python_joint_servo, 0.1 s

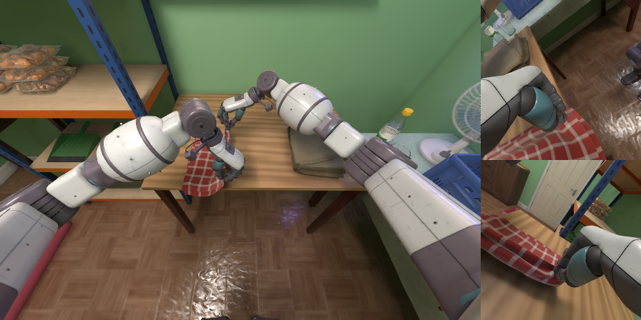R joints 87 21 -59 67 101 -66 -62, 828 56 863, 0 27 -96, -1 96 27, 0, tips 18 53 153, 30 61 154, 6 68 152. L joints 74 39 -57 119 72 -88 -23, 550 59 858, 0 27 -96, 2 96 27, 0, tips 20 -48 152, 26 -69 154, 5 -68 153. Torso joints 437. Base. Head 0 52. Camera 212 0 1384, 62 0 -78, 0 -100 0
right.servo_j([1.525, 0.367, -1.026, 1.171, 1.769, -1.146, -1.085])
right.gripper.move(0.000)
right.move_thumb(0.018, 0.053, 0.153)
right.move_index(0.030, 0.061, 0.154)
right.move_middle(0.006, 0.068, 0.152)
left.servo_j([1.300, 0.675, -0.987, 2.078, 1.249, -1.540, -0.408])
left.gripper.move(0.000)
left.move_thumb(0.020, -0.048, 0.152)
left.move_index(0.026, -0.069, 0.154)
left.move_middle(0.005, -0.068, 0.153)
torso.move(0.437)
base.move(0.000, 0.000, 0.000)
head.move(0.001, 0.902)

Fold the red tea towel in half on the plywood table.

right.servo_j([1.491, 0.393, -1.001, 1.161, 1.797, -1.151, -1.144])
right.move_thumb(0.026, 0.087, 0.136)
right.move_index(0.028, 0.037, 0.143)
right.move_middle(0.007, 0.060, 0.149)
left.servo_j([1.304, 0.621, -1.027, 2.057, 1.190, -1.550, -0.378])
left.move_thumb(0.026, -0.080, 0.138)
left.move_index(0.028, -0.047, 0.144)
left.move_middle(0.006, -0.058, 0.148)
